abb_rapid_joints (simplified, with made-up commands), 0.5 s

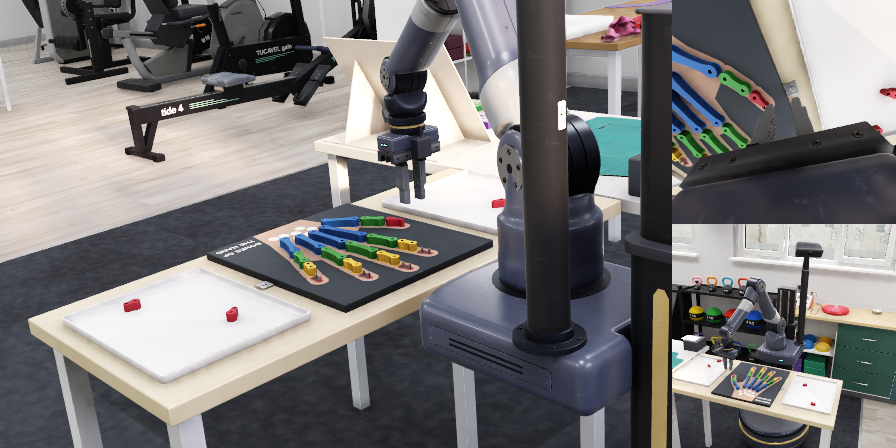R joints 18 40 90 0 51 -16, 489 -138 865, 0 0 -100, -5 -100 0, 25. Torso joints 470. Base. Camera -728 968 1375, 75 -57 -32, -63 -77 -10
MoveAbsJ [18.0,39.7,89.7,0.2,50.7,-15.5], v10, fine, tool0;
g_MoveTo 25.0;
Set_torso [470.2];
Set_base [0.0,0.0,0.0];

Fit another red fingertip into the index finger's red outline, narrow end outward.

MoveAbsJ [28.0,40.4,88.1,0.1,51.5,23.7], v200, fine, tool0;
Set_base [0.2,-0.1,0.0];
